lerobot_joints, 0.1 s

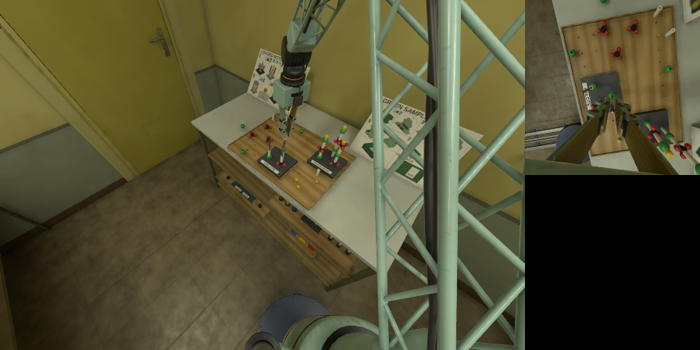R joints -32 42 95 0 44 -20, 725 432 194, -1 -1 -100, 79 -61 0, 13. Torso joints 163. Base. Camera 47 241 784, 54 25 -80, 42 -91 0
{"j1.pos": -31.9, "j2.pos": 41.9, "j3.pos": 95.0, "j4.pos": -0.2, "j5.pos": 43.7, "j6.pos": -20.4, "grip.pos": 8, "t1.pos": 163.3, "forward.pos": 0.0, "left.pos": 0.0, "turn_left.pos": 0.0}

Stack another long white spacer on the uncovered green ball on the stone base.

{"j1.pos": -31.9, "j2.pos": 43.9, "j3.pos": 96.3, "j4.pos": -0.2, "j5.pos": 40.0, "j6.pos": -20.3, "grip.pos": 6, "t1.pos": 163.4, "forward.pos": -0.1, "left.pos": 0.0, "turn_left.pos": 0.0}
